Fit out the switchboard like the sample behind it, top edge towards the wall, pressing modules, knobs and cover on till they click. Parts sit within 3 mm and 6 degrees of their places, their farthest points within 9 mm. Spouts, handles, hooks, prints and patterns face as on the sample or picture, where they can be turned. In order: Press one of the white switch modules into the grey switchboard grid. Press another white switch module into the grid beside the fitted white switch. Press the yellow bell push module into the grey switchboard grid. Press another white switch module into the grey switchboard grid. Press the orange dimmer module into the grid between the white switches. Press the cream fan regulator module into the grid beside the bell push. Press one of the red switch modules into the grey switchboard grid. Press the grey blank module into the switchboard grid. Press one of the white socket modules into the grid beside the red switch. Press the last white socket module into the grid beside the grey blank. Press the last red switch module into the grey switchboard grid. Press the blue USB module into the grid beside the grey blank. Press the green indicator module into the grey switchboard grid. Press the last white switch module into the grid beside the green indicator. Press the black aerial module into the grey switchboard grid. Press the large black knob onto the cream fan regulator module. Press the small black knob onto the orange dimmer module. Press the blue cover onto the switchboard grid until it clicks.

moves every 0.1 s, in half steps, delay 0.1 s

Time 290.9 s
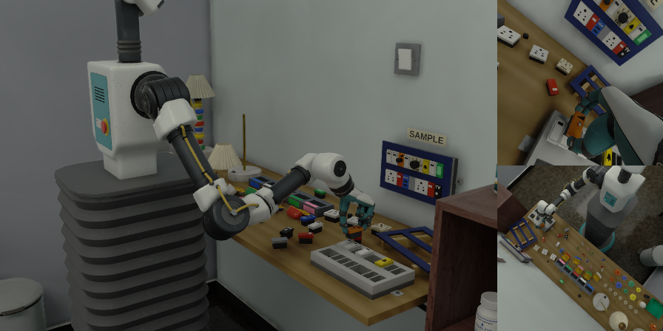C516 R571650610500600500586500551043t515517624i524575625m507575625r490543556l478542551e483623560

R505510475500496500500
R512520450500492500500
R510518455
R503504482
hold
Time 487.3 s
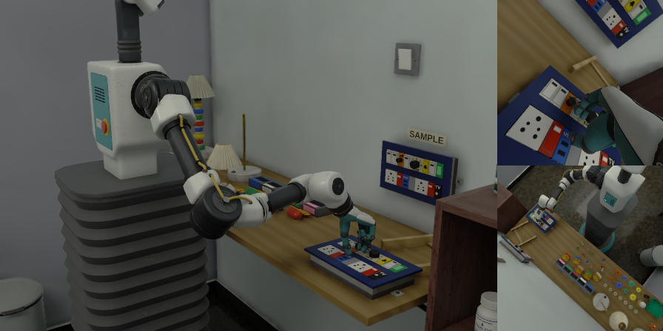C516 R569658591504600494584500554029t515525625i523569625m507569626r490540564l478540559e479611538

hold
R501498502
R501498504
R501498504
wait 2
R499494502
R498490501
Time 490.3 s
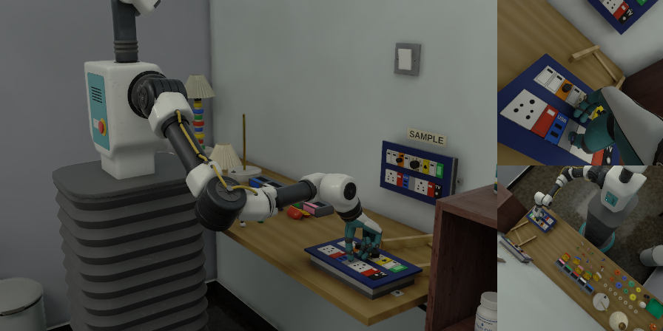C516 R569659583493600495584509554024t515525625i523565625m506563624r490540566l478540559e483605535

Ri503514503m500520503
Ri503515503m500521503
R495536497t500496499i503519502m499525502
R495514497t500485499i503533500m499536500
R496490499i503536499m499540499
R501470502t500489500i503536498m499541497
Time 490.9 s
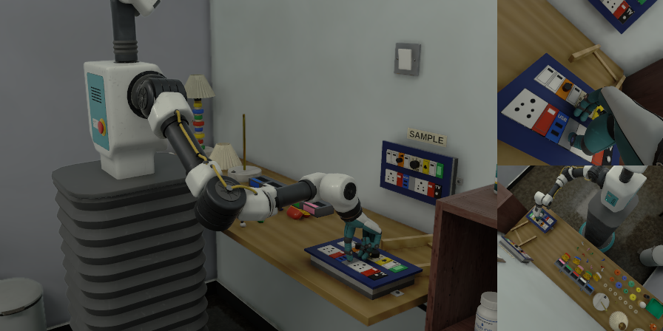C516 R568659582491599494584510553033t515521624i523569625m506569625r490540566l478540559e484604534

R511452507i502528496
R519438513501500496500i500511498
R524434516504500493500i498490501m500515498
R523432514505500490500i498481503m501484503
R524432510507500489500i498483502m501477503
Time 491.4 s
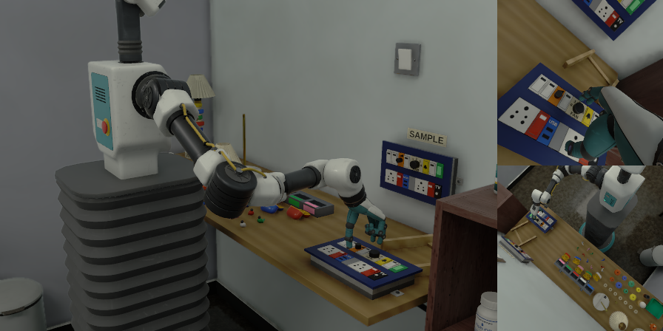C516 R572648584491599495584510553080t515510624i526602623m505609622r490540566l478540559e488593529

R526432509507500489500i499490501m501478502
R526438509507500489500
R519460507504500493500i500498500
R507484504
hold
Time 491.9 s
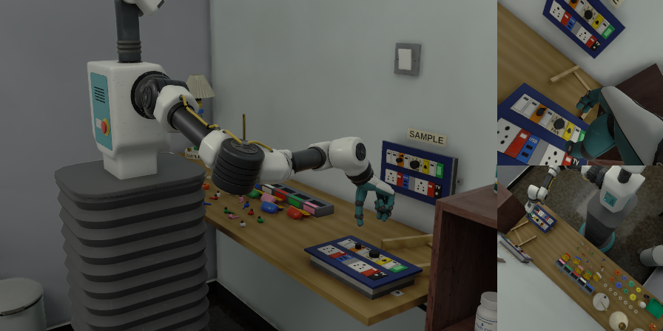C516 R578634585500600500584500554059t515510624i524584626m507585625r490540566l478540559e492580525

hold
hold
hold
hold
hold
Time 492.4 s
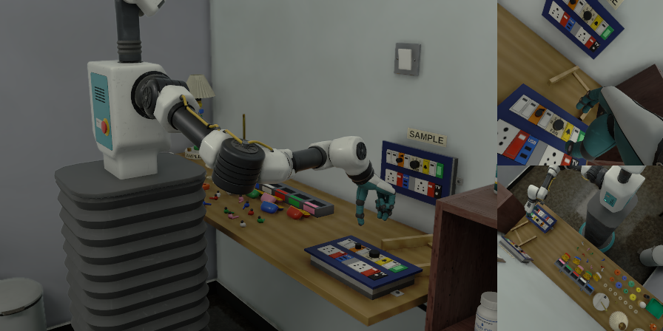C516 R578634585500600500584500554059t515510624i524584625m507584625r490540566l478540559e492580525

hold
hold
hold
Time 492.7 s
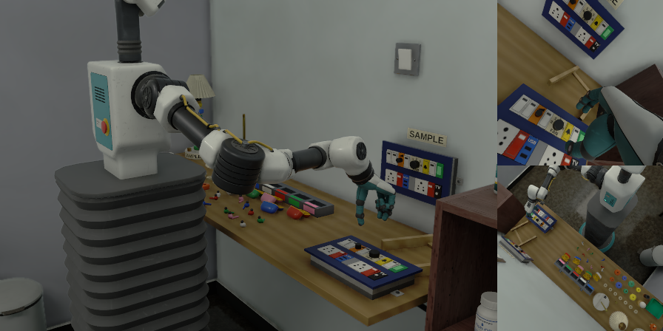C516 R578634585500600500584500554059t515510624i524584625m507584625r490540566l478540559e492580525

hold
hold
hold
hold
hold
R499496502
done
